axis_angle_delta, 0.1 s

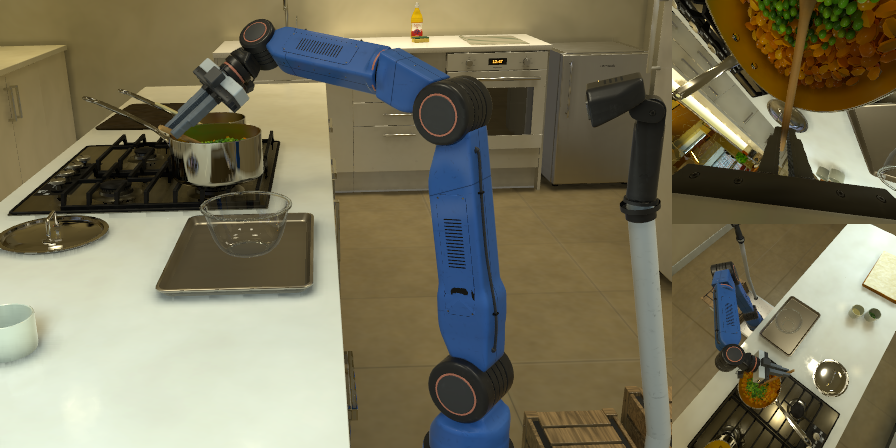R 896 -323 183, 73 31 -61, -64 64 -43, 12. Camera 573 1334 546, -2 -94 -34, -100 2 -2

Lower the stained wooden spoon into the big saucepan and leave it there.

position: 0.0 -0.1 0.0; rotation: 0.09 0.63 -0.77 0.1; gripper: 4.6
